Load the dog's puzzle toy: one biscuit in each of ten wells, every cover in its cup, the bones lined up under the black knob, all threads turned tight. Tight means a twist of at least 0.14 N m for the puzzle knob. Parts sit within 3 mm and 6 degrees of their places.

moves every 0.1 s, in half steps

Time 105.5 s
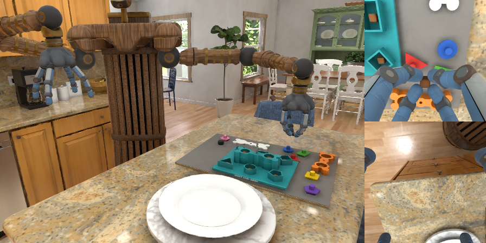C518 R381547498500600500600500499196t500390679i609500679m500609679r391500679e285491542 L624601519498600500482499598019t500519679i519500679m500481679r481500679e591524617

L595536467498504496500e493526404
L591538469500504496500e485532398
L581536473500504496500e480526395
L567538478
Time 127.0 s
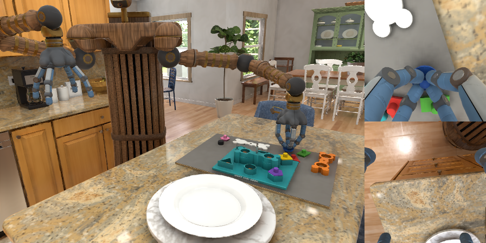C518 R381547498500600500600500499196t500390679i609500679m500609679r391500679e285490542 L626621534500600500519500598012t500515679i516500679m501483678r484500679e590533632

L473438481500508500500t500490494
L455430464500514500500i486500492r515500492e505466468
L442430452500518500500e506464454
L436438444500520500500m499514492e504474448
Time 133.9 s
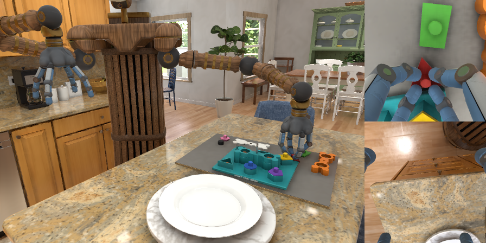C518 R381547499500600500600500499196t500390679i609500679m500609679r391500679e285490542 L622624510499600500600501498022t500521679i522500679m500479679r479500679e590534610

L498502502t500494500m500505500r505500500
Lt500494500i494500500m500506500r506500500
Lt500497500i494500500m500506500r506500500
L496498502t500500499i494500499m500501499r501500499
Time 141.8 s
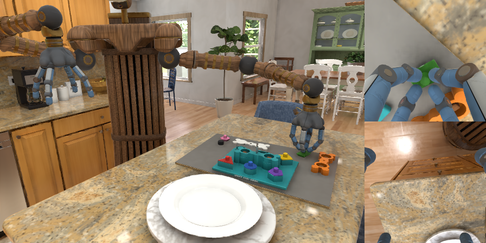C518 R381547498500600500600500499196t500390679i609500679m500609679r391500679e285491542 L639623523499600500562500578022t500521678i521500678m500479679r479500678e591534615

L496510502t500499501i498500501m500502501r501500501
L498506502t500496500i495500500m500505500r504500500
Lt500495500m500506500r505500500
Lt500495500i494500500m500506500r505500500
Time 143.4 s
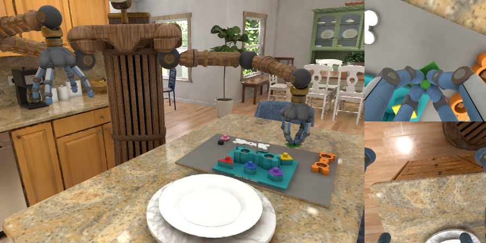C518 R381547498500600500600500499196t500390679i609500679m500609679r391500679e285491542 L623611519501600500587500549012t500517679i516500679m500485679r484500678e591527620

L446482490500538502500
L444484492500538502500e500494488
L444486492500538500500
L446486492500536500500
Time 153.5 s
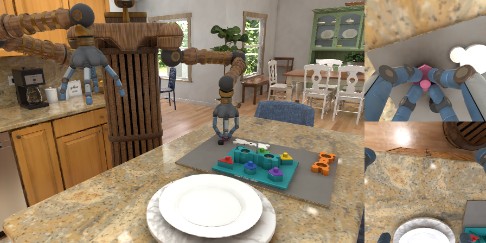C518 R412547493500600500598500520196t500390679i609500679m500609679r391500679e310490515 L556624576500600500599500490018t500518679i519500679m500481679r480500679e587530673

Lt500494500i495500500m500505500r505500500
Lt500499500i495500500r504500500
Li500500499m500500499r505500500
Lt500495497i494500496m500506496r505500497
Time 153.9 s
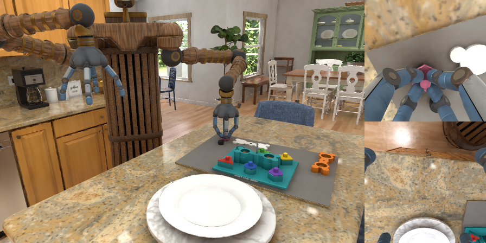C518 R412547494500600500598500520196t500390679i609500679m500609679r391500679e310490515 L556624576500600500599500490015t500517680i517500679m500482679r483500680e587528672

L498496502t500490495i489500494m500512494r510500494
L498478500i488500494m500512494
L499456494500502500500
L504440468500510500500
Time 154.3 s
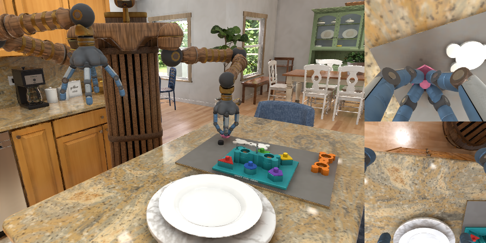C518 R412547494500600500598500520196t500390679i609500679m500609679r391500679e310490515 L556618574500600500599500488012t500515679i516500679m500483679r484500679e587525672

L510436437500518500500
L514446413500526500500i488500494m500513494r510500494
Re514500492 L516458403500530500500t500491495i487500493m500513493r511500493e525480397
L519470398500530500500t500490494i486500492m500515492r513500492e521486396
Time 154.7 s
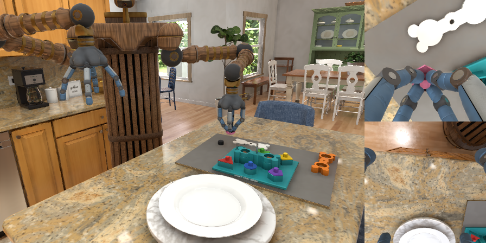C518 R412547493500600500598500520196t500390679i609500679m500609679r391500679e310490515 L560607555500600501595500469012t500515679i516500679m500483679r484500678e592518655

L519480396498532500500t500489494e515494395
L517488395498532500500i485500492
L517498399498530498500
L514516413498524498500
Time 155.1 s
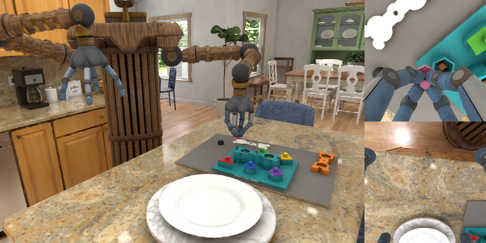C518 R412547493500600500598500520196t500390679i609500679m500609679r391500679e310489515 L564606532500600501585501448012t500515679i516500679m500483679r484500678e594518633

L513526431498518500500e497524426
L507532465
L501530492
L497518504496500497500
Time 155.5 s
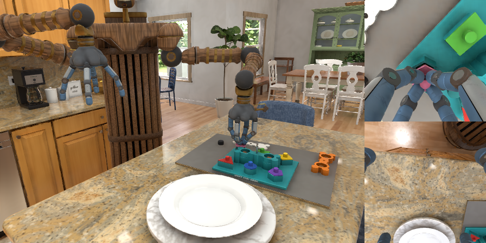C518 R412547493500600500598500520196t500390679i609500679m500609679r391500679e310490515 L566612525499600500582501443012t500515679i516500679m500483679r484500678e594522624

hold
hold
hold
L498504502500498500500
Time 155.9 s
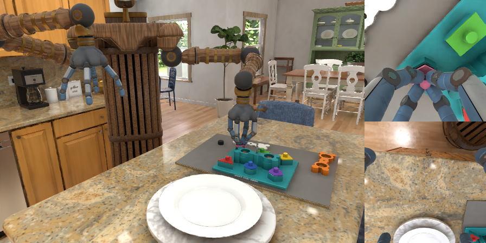C518 R412547494500600500598500520196t500390679i609500679m500609679r391500679e309490515 L566613525500600500582500443012t500515679i516500679m500483679r484500678e594522624

L498508502500496500500
L497510504
L497510504
L498510502
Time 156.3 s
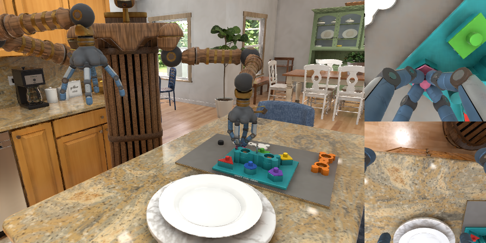C518 R412547494500600500598500520196t500390679i609500679m500609679r391500679e310490515 L566615525500600500583500444012t500515679i516500679m500483679r484500678e594524624

L498508502
L498504502
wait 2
Lt500495497i493500496m500508496r507500496
Lt500501500i499500500m500501500r501500500
Li501500500m500499500r499500500
Lt500501500i502500500m500498500r498500500
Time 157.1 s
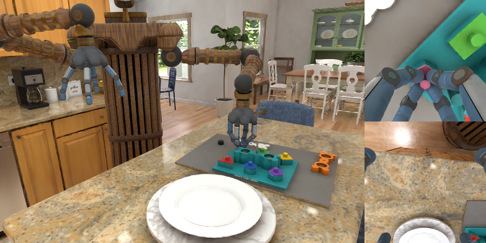C518 R412547494500600500598500520196t500390679i609500679m500609679r391500679e310490515 L566616525500600500583500444015t500517679i517500679m500482679r482500679e594525624

Lt500502499i502500499m500498499r498500499
Lt500503500i503500500m500497500r497500500
Lt500503500m500497500
Lr499500500
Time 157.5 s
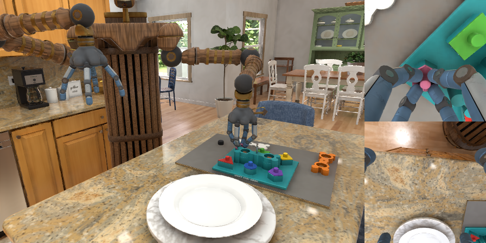C518 R412547493500600500598500520196t500390679i609500679m500609679r391500679e310490515 L566616525500600500583500444020t500519679i519500679m500480679r480500678e594525624

L498486502t500506500i505500500m500494500r497500500
L498466502i505500500m500496500
L511444498500498500500t500505500i506500500m500495500r495500500e500470490
L530430491500492500500t500508500i509500500m500492500r491500500
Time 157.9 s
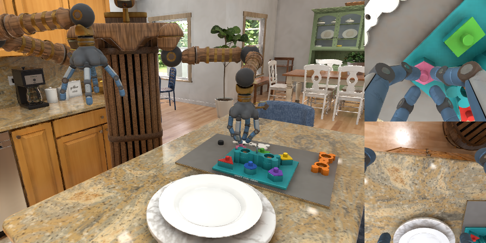C518 R412547493500600500598500520196t500390679i609500679m500609679r391500679e310489515 L567610525500600500583500445030t500525679i524500679m500475679r477500678e594521625

L556434482500486500500t500512500i513500500m500487500r486500500
L578454474498480498500t500511500i512500500r488500501
L591472470498476498500r492500501e498492477
L593484469498474498500e496498465
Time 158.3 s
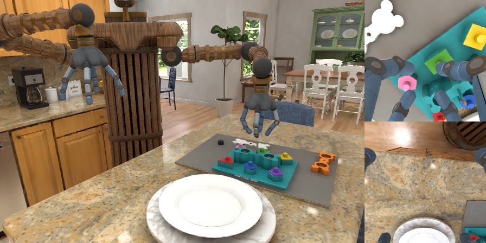C518 R413547493500600500598500520196t500390679i609500679m500609679r391500679e309489515 L586599518501600499591499459055t500537679i537500678m500463679r463500679e594516624

L595492469498474498500e496506465
L595498469498474498500e496514458
L595500469496474497500e495514450
L595508469497474495500e493522450
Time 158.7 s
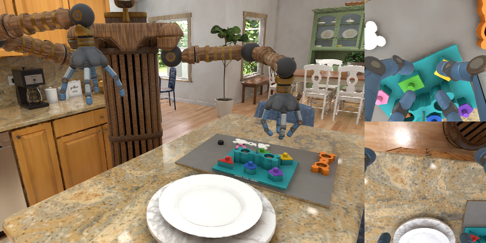C518 R412547493500600500598500520196t500390679i609500679m500609679r391500679e309490515 L608599511501600498598499478056t500538679i538500679m500462679r463500679e593517618

L595510469497474495500e490522443
L595516471497474495500e488524433
L593520469497474495500e483526426
L593518469497476495500e479528415
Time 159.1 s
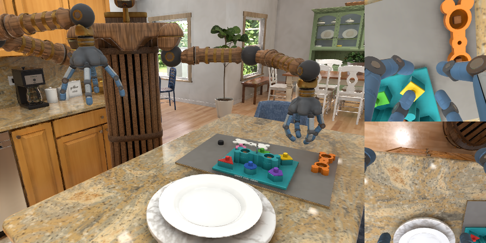C518 R412547493500600500598500520196t500390679i609500679m500609679r391500679e309490515 L629602503502600497600498498056t500538679i538500679m500462679r463500679e591520606

L587522471497476495500e474532410
L576526475497478495500e469532407
L565526478497482495500
L549530487499490496500
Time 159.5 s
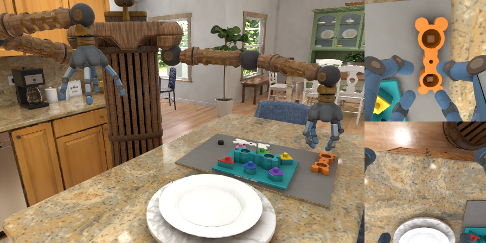C518 R412547494500600500598500520196t500390679i609500679m500609679r391500679e309489515 L646608498503600497599497513056t500538679i538500679m500462679r463500679e586525590

L530530493
L511516498
L498504502
hold
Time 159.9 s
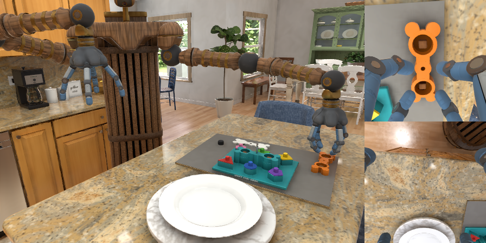C518 R412547493500600500598500520196t500390679i609500679m500609679r391500679e309489515 L649611497504600497599496513056t500538679i538500679m500462679r463500679e583528584

hold
hold
hold
hold
